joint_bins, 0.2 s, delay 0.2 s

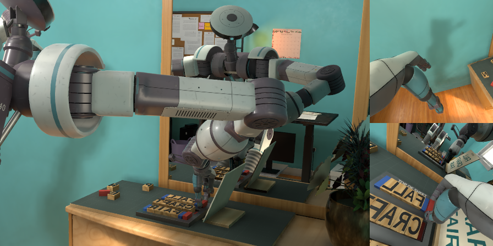R joints 113 71 -118 112 33 -48 84, 673 -412 54, 1 0 -100, 98 -22 1, 23, tips 21 27 153, 22 87 154, 9 55 79. L joints 98 57 -41 114 65 -99 43, 703 304 485, 0 0 -100, -100 0 0, 119, tips 22 14 152, 30 -130 154, 6 -130 154. Torso joints 448. Camera -969 -748 649, 95 24 -17, 25 -97 3

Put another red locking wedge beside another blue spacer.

127 128 128 128 128 128 128 20 128 114 130 126 141 131 128 128 128 128 128 128 128 128 128 128 255 128 128 128 128 128 128 128 128 128 128
